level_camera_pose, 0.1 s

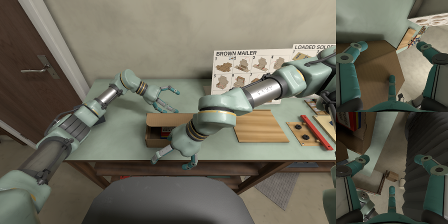R 7 453 207, -42 91 0, -1 0 -100, 109, tips 0 -63 146, 54 31 147, -54 31 147. L 20 497 477, 83 56 -7, 37 -44 82, 119, tips 0 67 147, 59 -34 147, -58 -33 147. Base. Head 0 49. Camera 1460, 0 75 66, 100 0 0
R502613302458591500499500400109t500500500i500500500m500500500 L505624369583556493537456582119t500500500i500500500m500500500 B500500500 E500500

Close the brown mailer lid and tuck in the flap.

R502612302458591500499500400109 L505624369582556493537455581120m500498500
